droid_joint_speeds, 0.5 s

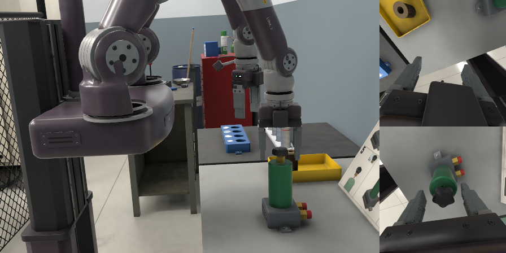R joints -29 31 30 92 0 26 127, 403 2 176, 0 0 -100, 99 -14 0, 70. L joints 7 18 18 124 0 20 -42, 355 226 238, 0 0 -100, -57 -82 0, 82. Torso joints 871. Base. Camera 217 -947 496, -3 97 -24, 100 1 -6

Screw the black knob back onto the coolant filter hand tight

[0.09, -0.40, -0.06, 0.26, -0.01, 0.19, 0.11, 0.26, 0.00, 0.00, 0.00, 0.00, 0.00, 0.00, 0.00, 0.13, 0.000, 0.000, 0.000, 0.000]
